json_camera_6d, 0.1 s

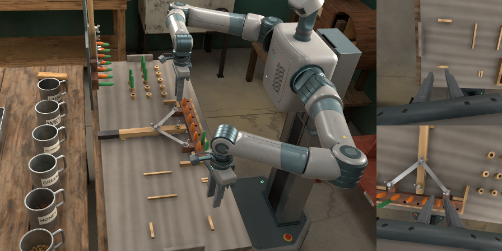R -43 -131 1787, -8 77 64, -21 -64 74, 30. L 82 237 1325, -8 76 65, -39 -62 68, 34. Base. Camera 1204, 8 -76 -64
{"right": {"position": [-0.043, -0.131, 1.787], "rotation": [-0.975, 0.071, -0.211, -0.207, -0.637, 0.743], "gripper": 0.030}, "left": {"position": [0.082, 0.237, 1.325], "rotation": [-0.918, 0.193, -0.347, -0.388, -0.623, 0.680], "gripper": 0.034}, "base": [0.000, 0.000, 0.000]}

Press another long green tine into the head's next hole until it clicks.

{"right": {"position": [-0.079, -0.168, 1.835], "rotation": [-0.975, 0.069, -0.212, -0.206, -0.641, 0.739], "gripper": 0.030}, "left": {"position": [0.082, 0.237, 1.325], "rotation": [-0.918, 0.193, -0.347, -0.388, -0.623, 0.680], "gripper": 0.034}, "base": [0.000, 0.000, 0.000]}
